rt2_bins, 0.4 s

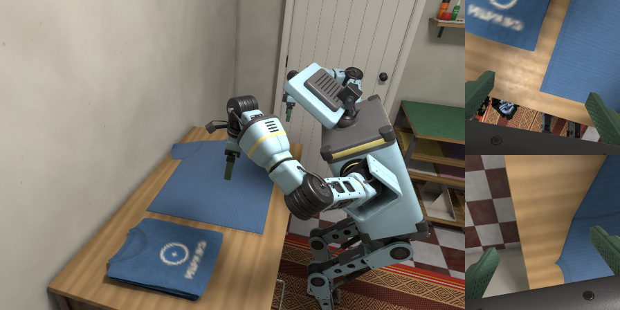R 373 -446 190, 4 8 -100, -9 99 7, 110. L 504 340 339, 14 -3 -99, 9 -99 4, 110. Base. Camera 313 1158 899, 19 -83 -53, -97 -24 3

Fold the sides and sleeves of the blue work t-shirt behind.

0 117 139 100 143 124 162 0 128 128 128 128 128 128 0 128 128 128
